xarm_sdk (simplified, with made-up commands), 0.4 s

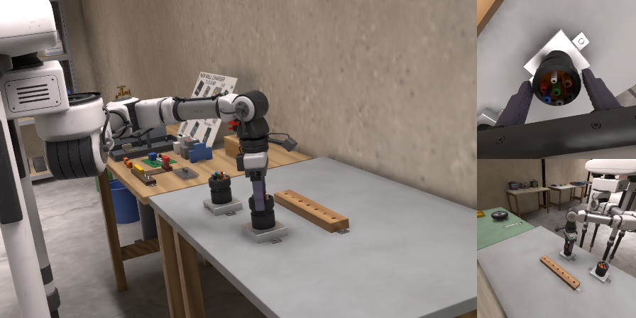R 634 73 947, 0 0 -100, -40 -92 0, 67. Base. Camera 212 -1230 1408, 27 93 -25, 95 -31 -11
arm.set_servo_cartesian([634.2, 72.9, 946.8, -179.8, -0.2, -23.7])
arm.set_gripper_position(519)
base.move(0.0, 0.0, 0.0)

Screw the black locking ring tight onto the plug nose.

arm.set_servo_cartesian([634.2, 72.8, 946.1, -180.2, -0.5, 20.6])
